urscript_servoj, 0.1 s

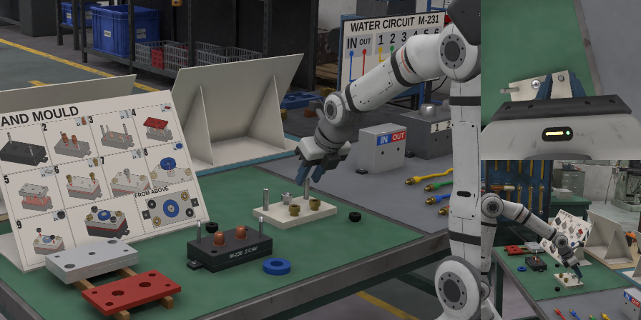R joints 11 3 120 0 24 0, 563 -102 68, 53 -11 -84, -20 -98 0, 34. Torso joints 261. Base. Camera -574 1113 624, 71 -63 -30, -66 -75 1
servoj([0.2003, 0.0592, 2.0873, 0.0035, 0.4242, -0.0011])
rq_move(177)
set_torso([0.261])
set_base([0.000, 0.000, 0.0000])

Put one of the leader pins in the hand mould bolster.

servoj([0.2023, 0.0711, 2.0977, 0.0064, 0.4006, -0.0055])
